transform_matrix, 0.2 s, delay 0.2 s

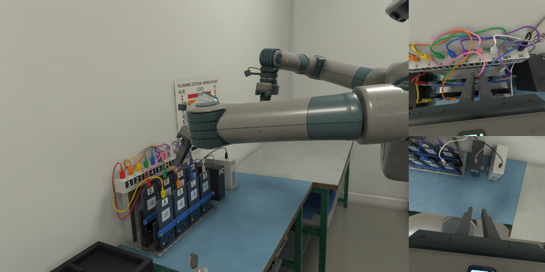R 551 -198 348, 14 1 -99, 0 -100 -1, 27. L 790 72 235, 51 3 -86, 5 -100 0, 12. Base. Camera 151 959 566, 49 -84 -21, -87 -49 -5
right matrix: 0.990 0.003 0.139 0.551 0.002 -1.000 0.008 -0.198 0.139 -0.008 -0.990 0.348; gripper: 0.027
left matrix: 0.860 0.051 0.508 0.790 0.043 -0.999 0.027 0.072 0.509 -0.001 -0.861 0.235; gripper: 0.012
base: 0.000 0.000 0.000

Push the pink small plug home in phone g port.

left matrix: 0.834 0.051 0.549 0.790 0.042 -0.999 0.028 0.072 0.549 0.000 -0.836 0.221; gripper: 0.000
